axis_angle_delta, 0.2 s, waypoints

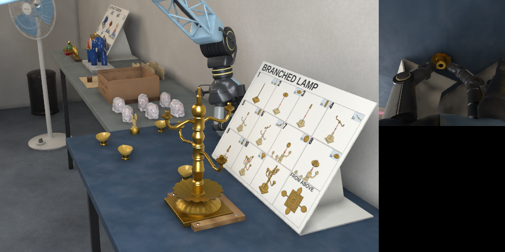R 910 285 33, 11 -19 -98, 87 49 0, 25, tips 0 -26 176, 30 125 156, 0 23 178, -30 124 157. Base. Camera 293 -820 522, 37 86 -34, 92 -39 1

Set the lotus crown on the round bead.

position: 0.0 0.0 -0.2; rotation: 0.42 -0.84 0.33 0.1; gripper: 1.8; thumb: 0.0 0.3 -0.1; index: 0.0 -0.4 0.3; middle: 0.0 -0.6 -0.3; ring: 0.0 -0.3 0.3
base: 0.0 0.0 0.0
